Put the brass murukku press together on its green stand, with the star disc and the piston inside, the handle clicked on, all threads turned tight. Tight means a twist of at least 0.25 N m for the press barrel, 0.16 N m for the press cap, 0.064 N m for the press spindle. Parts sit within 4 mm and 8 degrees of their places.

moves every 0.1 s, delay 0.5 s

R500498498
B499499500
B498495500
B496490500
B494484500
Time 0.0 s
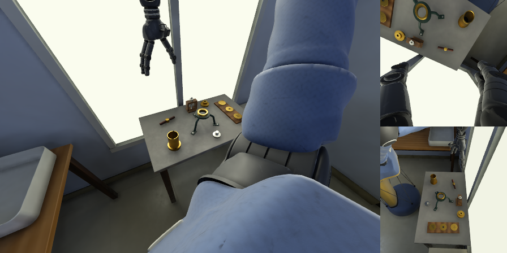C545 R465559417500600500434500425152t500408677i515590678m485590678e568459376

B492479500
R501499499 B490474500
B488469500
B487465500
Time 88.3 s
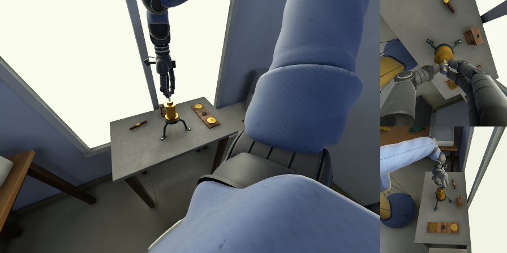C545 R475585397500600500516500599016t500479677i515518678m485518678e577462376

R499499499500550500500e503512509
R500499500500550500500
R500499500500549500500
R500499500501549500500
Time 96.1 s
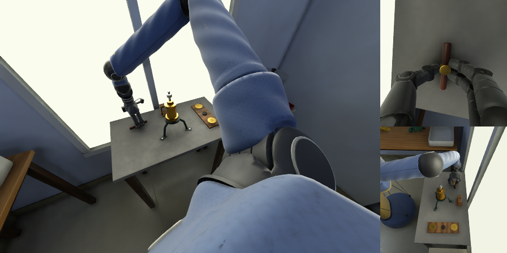C545 R416647403500600501566500425016t500481676i515520678m485519678e507499402

R503459498
R507450498e520478494
R511444497e525477493
R516442498e533486498
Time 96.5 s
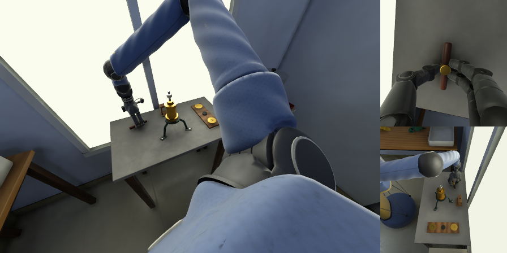C545 R416646403500600501566500425015t500482676i515520678m485519678e507499402

R520443497e536489499
R525445497e536486496
R529447495
R533449494
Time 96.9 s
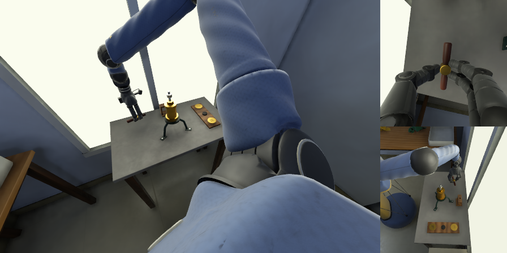C545 R418629403499600501566501425015t500482676i515520678m485519678e514490400

R535451495
R535457495499500499500e537481486
R533464496e534485487
R532468496
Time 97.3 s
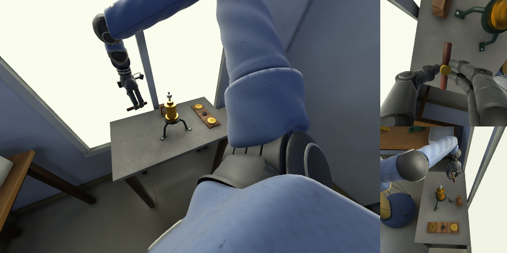C545 R427606402499600501566501425015t500482676i515520678m485519678e529483398

R537467495
R542464494
R548466493
R551472493
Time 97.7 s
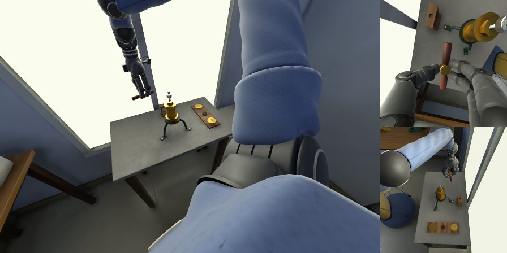C545 R441587401499600500566501425015t500482676i515520678m485519678e546474393

R544491494e540502488
R534510495e527497487
R519520497e512491488
R508517498e502489491
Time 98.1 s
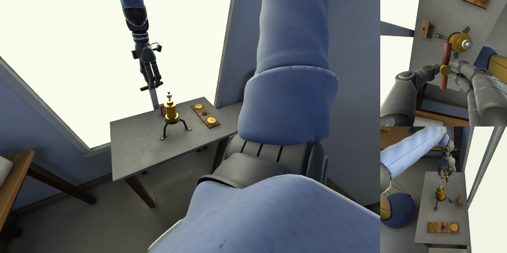C545 R457573400499600500566501425015t500482676i515520678m485519678e563470387

R502510498e499494495
Re500499499
hold
hold
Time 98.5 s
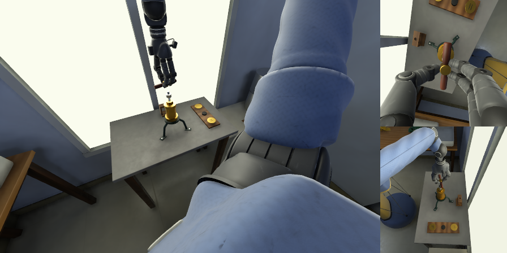C545 R473572398499600500566501425015t500482676i515520678m485519678e580469382

hold
R499500499
R499502499
R499504499
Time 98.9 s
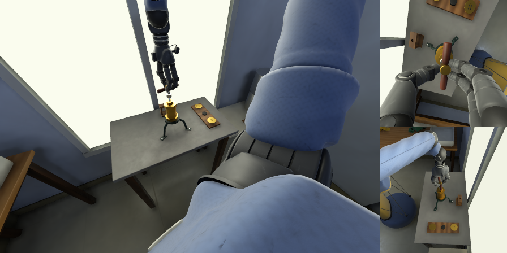C545 R475577398500600500566500425015t500482676i515520678m485519678e581466379

R500504498
R500504498
R500504498
R500504499
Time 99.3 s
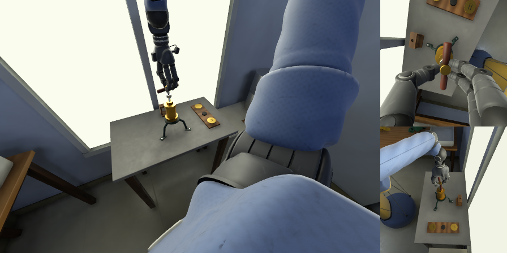C545 R474577398500600500566500425015t500482676i515520678m485519678e581466379

R500504499t500510497i500491497m500490497
R500503498
R500503498
R500503498
